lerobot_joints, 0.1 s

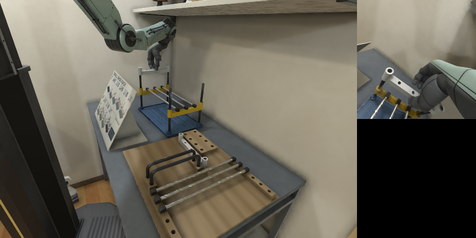R joints -53 35 68 34 -84 -61, 368 595 284, -1 3 -100, -44 89 4, 34, tips 20 30 149, 31 82 150, 8 82 150, -13 48 79. Torso joints 824. Base. Camera 365 -568 524, 13 88 -46, 99 -12 5
{"j1.pos": -53.2, "j2.pos": 35.2, "j3.pos": 68.0, "j4.pos": 34.4, "j5.pos": -84.1, "j6.pos": -61.0, "grip.pos": 29, "thumb_x.pos": 19.5, "thumb_y.pos": 29.5, "thumb_z.pos": 148.9, "index_x.pos": 30.9, "index_y.pos": 82.5, "index_z.pos": 150.0, "middle_x.pos": 8.3, "middle_y.pos": 82.1, "middle_z.pos": 149.8, "ring_x.pos": -13.3, "ring_y.pos": 48.4, "ring_z.pos": 79.4, "t1.pos": 824.0, "forward.pos": 0.0, "left.pos": 0.0, "turn_left.pos": 0.0}

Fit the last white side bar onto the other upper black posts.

{"j1.pos": -51.2, "j2.pos": 30.9, "j3.pos": 75.4, "j4.pos": 37.9, "j5.pos": -83.6, "j6.pos": -59.6, "grip.pos": 29, "thumb_x.pos": 19.8, "thumb_y.pos": 29.5, "thumb_z.pos": 148.9, "index_x.pos": 30.9, "index_y.pos": 82.9, "index_z.pos": 150.0, "middle_x.pos": 8.3, "middle_y.pos": 82.7, "middle_z.pos": 149.6, "ring_x.pos": -13.3, "ring_y.pos": 48.4, "ring_z.pos": 79.5, "t1.pos": 823.9, "forward.pos": 0.1, "left.pos": 0.0, "turn_left.pos": 0.0}
